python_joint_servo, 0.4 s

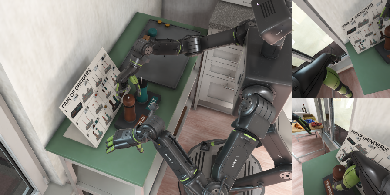R joints 55 6 -43 79 57 -71 27, 542 96 981, -27 45 -85, 86 51 0, 50, tips 15 2 125, 15 92 125, 6 44 69, -10 42 60, -22 40 55. L joints 32 59 -9 114 56 -90 25, 475 369 1024, 0 0 -100, -100 0 0, 96, tips 15 12 123, 21 -106 124, 4 -106 125, -13 -107 122, -28 -104 102. Torso joints 436. Base. Camera 260 935 2085, 15 -60 -78, -97 -23 0
right.servo_j([0.961, 0.109, -0.743, 1.374, 1.003, -1.241, 0.466])
right.gripper.move(0.050)
right.move_thumb(0.015, 0.002, 0.125)
right.move_index(0.015, 0.092, 0.125)
right.move_middle(0.006, 0.044, 0.069)
right.move_ring(-0.010, 0.042, 0.060)
right.move_little(-0.022, 0.040, 0.055)
left.servo_j([0.558, 1.030, -0.154, 1.985, 0.980, -1.578, 0.431])
left.gripper.move(0.096)
left.move_thumb(0.015, 0.012, 0.123)
left.move_index(0.021, -0.106, 0.124)
left.move_middle(0.004, -0.106, 0.125)
left.move_ring(-0.013, -0.107, 0.122)
left.move_little(-0.028, -0.104, 0.102)
torso.move(0.436)
base.move(0.000, 0.000, 0.000)

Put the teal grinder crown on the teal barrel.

right.servo_j([0.921, 0.267, -0.669, 1.603, 1.031, -1.349, 0.575])
right.gripper.move(0.051)
right.move_thumb(0.015, 0.002, 0.124)
right.move_middle(0.006, 0.044, 0.074)
right.move_ring(-0.010, 0.041, 0.064)
right.move_little(-0.022, 0.040, 0.057)
left.servo_j([0.559, 1.030, -0.155, 1.987, 0.979, -1.580, 0.433])
